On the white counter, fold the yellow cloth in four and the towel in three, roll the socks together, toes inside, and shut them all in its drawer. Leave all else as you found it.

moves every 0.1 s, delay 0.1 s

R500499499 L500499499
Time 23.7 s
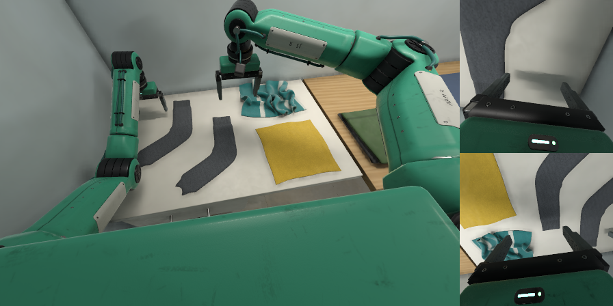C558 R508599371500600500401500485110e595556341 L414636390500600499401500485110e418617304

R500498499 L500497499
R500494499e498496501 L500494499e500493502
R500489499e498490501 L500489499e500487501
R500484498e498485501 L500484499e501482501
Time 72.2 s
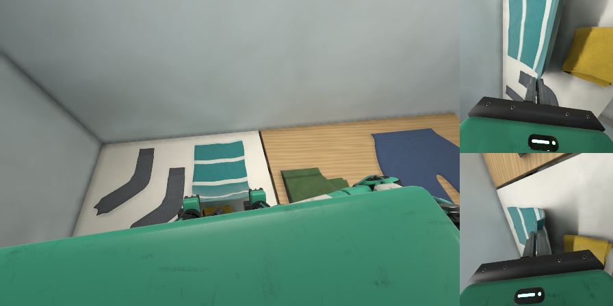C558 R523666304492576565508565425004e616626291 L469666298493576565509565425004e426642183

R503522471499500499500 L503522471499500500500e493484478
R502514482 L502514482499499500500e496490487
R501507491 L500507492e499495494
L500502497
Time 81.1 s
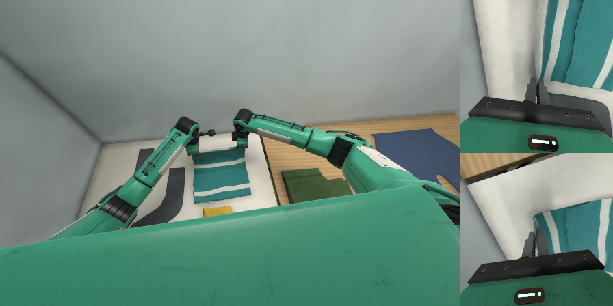C558 R515680371499600508507508401006e595612321 L459680362499600509507509401004e412637278

R503477462509500500500 L503478463509500501500
R504485460509500500500 L504485461510500501500
R504493460510500501500 L504493460510500501500e484507466
R504503459510500501500 L505503460510500501500e484506463
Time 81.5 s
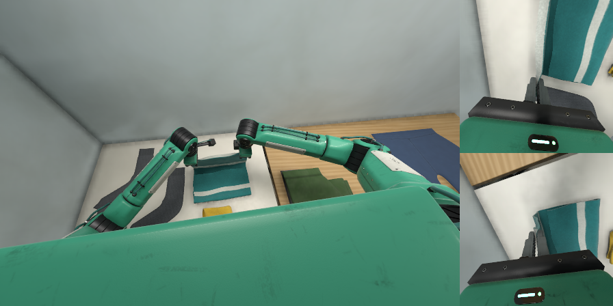C558 R517670355499598521507521403006e606612315 L461671347498598522507522403004e405641265

R504512460510500501500 L504512461511500500500e486506460
R503518463510500500500 L504517464510500500500e488505460
R503521467509500500500 L503520468509500501500e491503463
R502523472507499500500 L503523474507500501500e493502468
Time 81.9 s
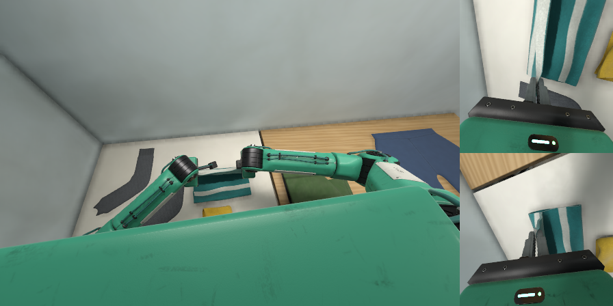C558 R518675338498593536506536407006e611618307 L462675331497593536506537407004e398644248

R502524477505499500500 L502524478506500500500e494501473
R502525480505500501500 L502525480506500500500e496500475
R502526481505500501500 L502525482505500500500e497500477
R502524483504500500500 L502523483504500500500e499500481
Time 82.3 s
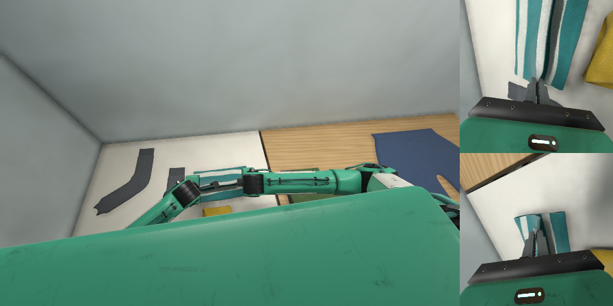C558 R519684329497590544507544410006e613623299 L463685322496590544506544411004e396644235

R501520486504500500509 L501519486504500500510e499500485
R500510491 L501510491
R501501495501500500522 L500501495501500500518
R501497498 L500497498
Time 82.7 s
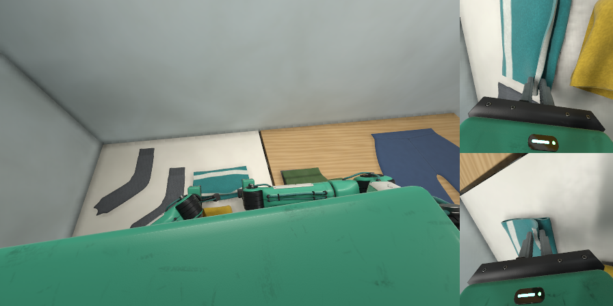C558 R520694323497587550506550413015e612627295 L464694315496587550506550414014e395644228

R500496498499500500505 L500496498500500500504
R500492495498500500500 L500492495498500500500
R501487492497501500500e502495505 L500487492496500500500
R503476489493503500500 L502476488493500500500
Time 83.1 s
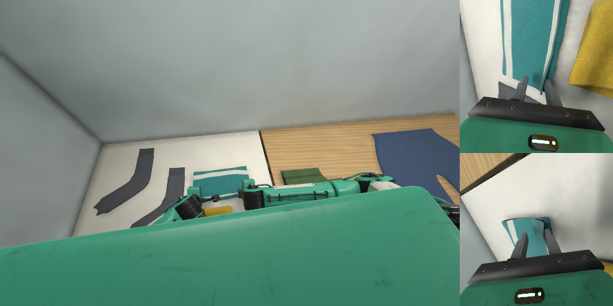C558 R520692321497587548506548413036e613626294 L464692314496587549506549413036e395644227

R506468489490506501500 L504468487490500499500e502501510
R512472504491515504500 L506472499491499499500e508504520
R517482522494523507500 L507482515493499500503
R519490532496527508500 L508489525495499500500
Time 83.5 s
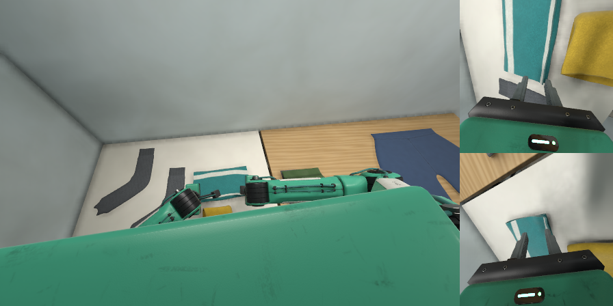C558 R523681320499592538494538408036e616623297 L466681311497592538507538408036e396645232

R519493534496528508503 L507492526496499500500
R517494533497528508500 L506494525497499499500
R516494531497529508500 L506494524497499499500e514501526
R516494530497529507500 L506494524497498500500e514499527
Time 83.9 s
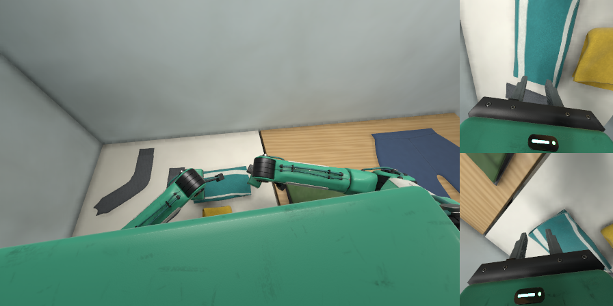C558 R531677334502595532453529417039e620621294 L469678322497595532508532406039e403647243

R516494531498528507500 L506494524497499500500e514499526
R516494531498528508500 L506494523497499500500e514499525
R516494530497528508500 L506494523497499500503e514498525
R515494530497527507500 L506494524497499499500e514496524
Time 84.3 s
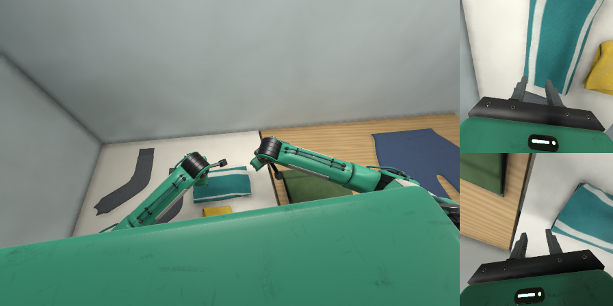C558 R538675348503596526419518445039e620621294 L471675333496596527510527404039e410646254

R515494531498527507503 L506494524498499499500e514496524
R515494532498528508500 L506493524498499500500e515495525
R516493532497528508500 L506493525497499500500e515494526
R516493533497528507500 L507493526497499499500e516492526
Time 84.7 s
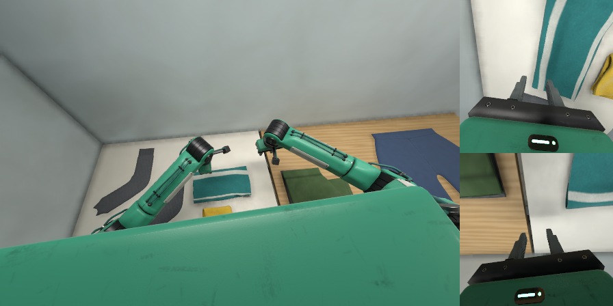C558 R545673362502598521402505483042e619621294 L474673344496597523512523403042e416645264

R516493533498527507500 L506494526497498499500e515491525
R512494527499521506500 L504495520498499500500
R508496518499514504500 L503495513499500500500
R504497508500507502500 L501497506
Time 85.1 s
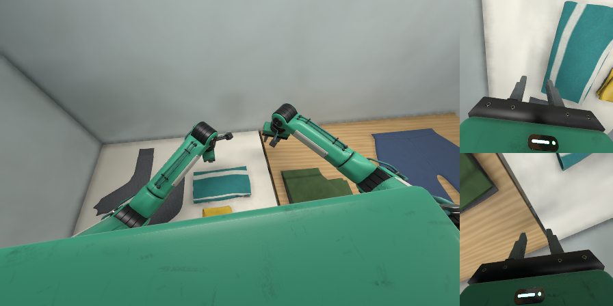C558 R552671375498599517403494522042e615622297 L477671354497598518514518403042e422641274

hold
L499499499
hold
hold
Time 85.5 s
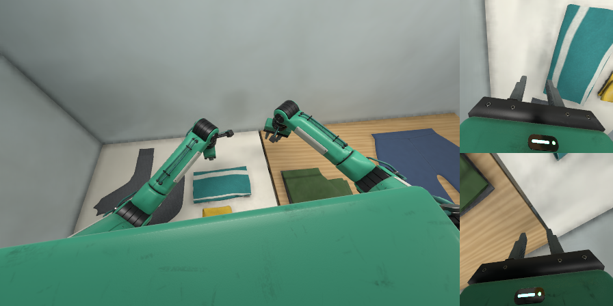C558 R553670378497599517404493528042e615622298 L478670356497598517514518403042e423641276

hold
B500500502
B501502510
B502504520
B502505531
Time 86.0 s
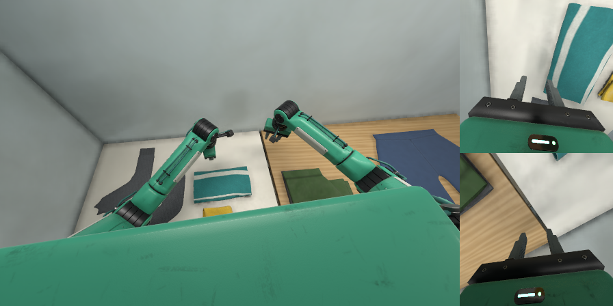C558 R553670378497599517404492528042e614622298 L477670357497598517514518403042e422641276

B503507541
B503509550
B504510558
B504511565
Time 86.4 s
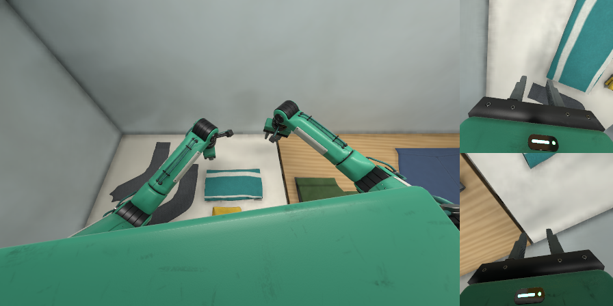C558 R553670378497599517404493528042e614622297 L477670356497598517514518403042e422641276

B505513571
B505514574
B505514577
B505514579
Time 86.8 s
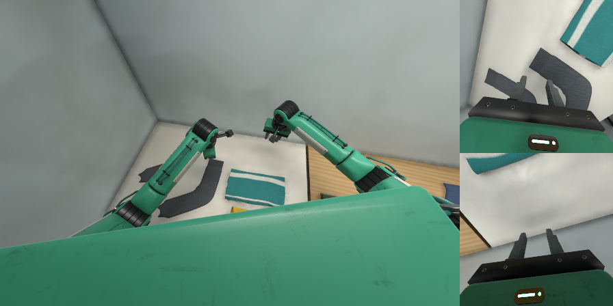C558 R553670378497599517404493528042e614622297 L477670356497598517514518403042e423641276

B505514579
B504513576
B504513573
B504512567
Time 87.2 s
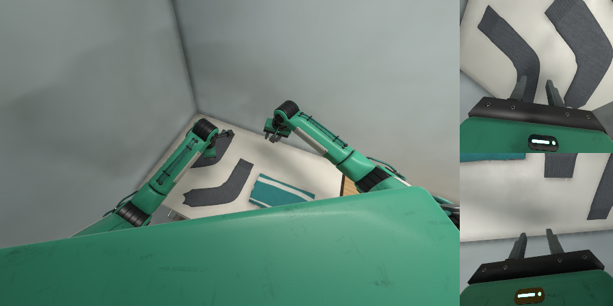C558 R553670378497599517404493528042e615622297 L478670356497598517514518403042e423641276

B504511561
B504509554
B503508545
B502506536
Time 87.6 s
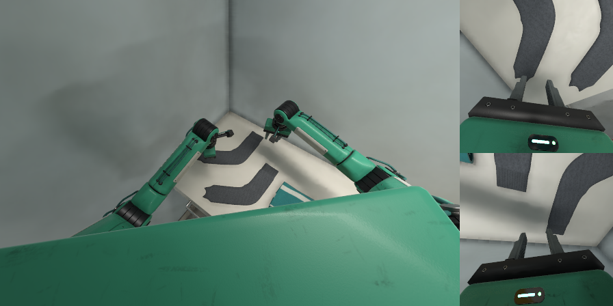C558 R553670378497599517404493528042e615622297 L478670356497598517514518403042e423641276

B502504525
R501498499500500500500 B501502514
R501499500
hold
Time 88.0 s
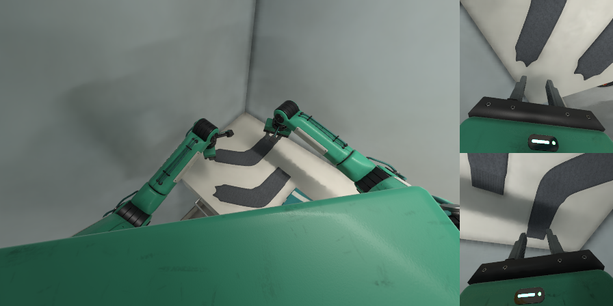C558 R553670378498599517404493528042e615622297 L478670356497598517514518403042e424641276

hold
hold
hold
R499503504499505500500 L500503504499500500500
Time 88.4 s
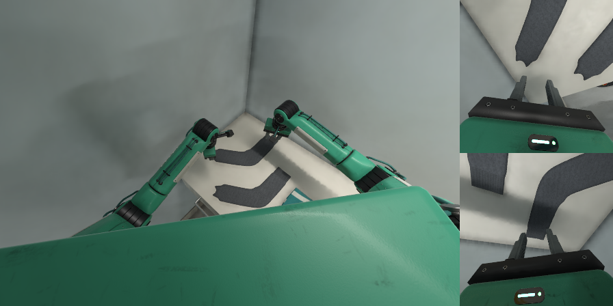C558 R553670378497599517404493528042e614622298 L477670356497598517514518403042e423641276

R499507509498510500500 L503508509498500499500
R499512516497517501500 L505513516497499499500
R499516521497522501500 L506516521496499499500
R499518522496524501500 L507517522496499499500
